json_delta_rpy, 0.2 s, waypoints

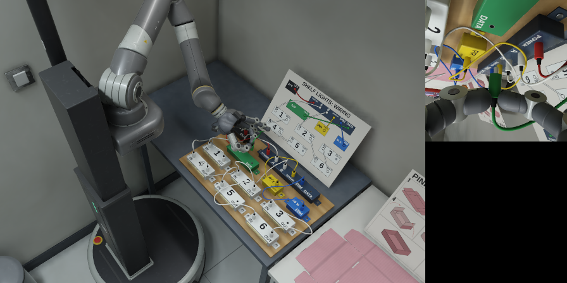R 435 -254 956, 28 -74 -61, 92 38 -4, 6, tips 0 -17 158, 30 94 176, 0 12 161, -30 95 176. Base. Camera -321 -952 2187, 40 50 -76, 78 -63 0

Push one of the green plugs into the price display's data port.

{"arm": {"position": {"x": -5.1, "y": -11.1, "z": -32.1}, "rotation": {"roll": 0.2, "pitch": -0.5, "yaw": -0.2}, "grip": 0.00, "thumb": {"thumb_x": 0.0, "thumb_y": 15.9, "thumb_z": -11.0}, "index": {"index_x": 0.0, "index_y": 0.1, "index_z": -0.1}, "middle": {"middle_x": 0.0, "middle_y": -25.1, "middle_z": -18.0}, "ring": {"ring_x": 0.0, "ring_y": -0.3, "ring_z": 0.1}}, "base": {"forward": 0.1, "left": 0.0, "turn_left": 0.0}}
